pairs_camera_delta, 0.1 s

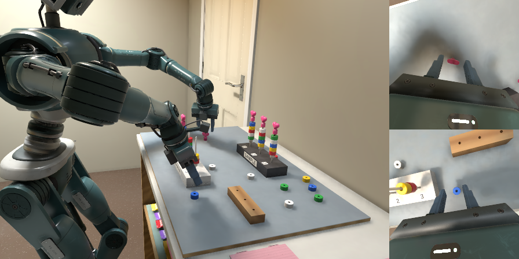R 1 136 812, 38 83 41, 30 31 -90, 40. L 50 -7 1276, 5 77 64, 97 10 -20, 49. Base. Camera 460, 2 -95 -31

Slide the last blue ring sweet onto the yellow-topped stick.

R: position x=-1 y=+28 z=+7 rotation rx=+0.0 ry=+0.1 rz=+0.0 | L: position x=+0 y=+0 z=+0 | base forward=+0 left=+0 turn_left=+0.0
